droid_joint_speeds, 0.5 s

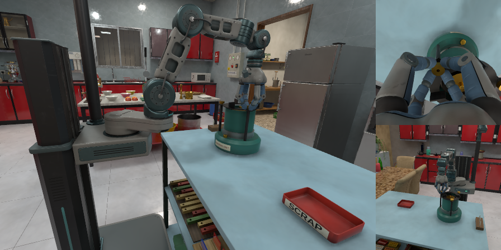R joints 36 -31 16 89 0 76 -83, 584 -129 235, 0 0 -100, 20 98 0, 19, tips 0 -19 157, 18 0 157, 0 20 157, -20 0 157. Torso joints 579. Base. Camera 72 -758 374, 33 90 -29, 94 -34 2

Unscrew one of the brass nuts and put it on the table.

[0.16, -0.21, 0.06, -0.08, 0.00, 0.02, -1.70, 0.97, 0.000, -0.013, 0.007, 0.022, 0.000, 0.015, 0.000, 0.021, 0.014, -0.022, 0.000, 0.014, 0.000, 0.000, 0.000, 0.000]
